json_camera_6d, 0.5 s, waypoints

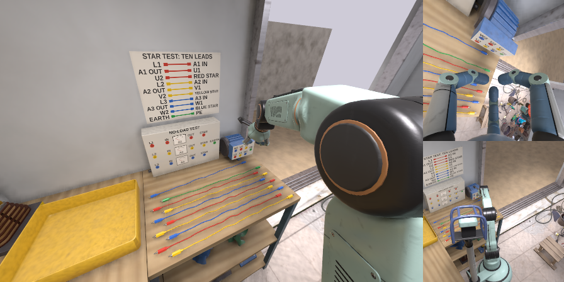R 206 -2 691, 6 38 92, 90 -41 11, 19, tips 0 -17 133, 15 9 133, -15 9 133. Base. Head -24 30. Camera 1436, 0 -86 -51
{"arm": {"position": [0.206, -0.002, 0.691], "rotation": [-0.422, -0.830, 0.364, 0.905, -0.411, 0.110], "gripper": 0.019, "thumb": [0.000, -0.017, 0.133], "index": [0.015, 0.009, 0.133], "middle": [-0.015, 0.009, 0.133]}, "base": [0.000, 0.000, 0.000], "head": [-0.420, 0.532]}

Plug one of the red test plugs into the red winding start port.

{"arm": {"position": [0.210, 0.095, 0.748], "rotation": [-0.320, -0.856, 0.406, 0.937, -0.349, 0.004], "gripper": 0.019, "thumb": [0.000, -0.017, 0.133], "index": [0.015, 0.009, 0.133], "middle": [-0.015, 0.009, 0.133]}, "base": [0.000, 0.000, 0.000], "head": [-0.419, 0.532]}
